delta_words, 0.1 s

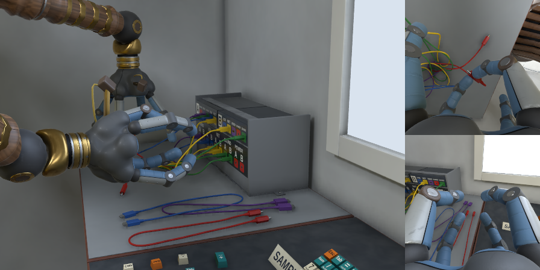R -48 199 777, 84 9 53, 32 70 -63, 55, tips 0 -37 179, 37 0 179, 0 37 179, -37 0 179. L -196 262 1121, -1 100 -1, -32 -1 -95, 5, tips 0 13 162, 116 0 177, 0 -12 163, -115 0 177. Base. Camera 1209, -1 23 97, 100 3 0

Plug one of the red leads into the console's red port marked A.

R left 22 down 2 away 21 ccw 4 open 1t500500500i500500500m500500500r501500500 L left 2 up 10 away 12 ccw 17 close 5t500492494i500500500m499512491r500500500 B500500500
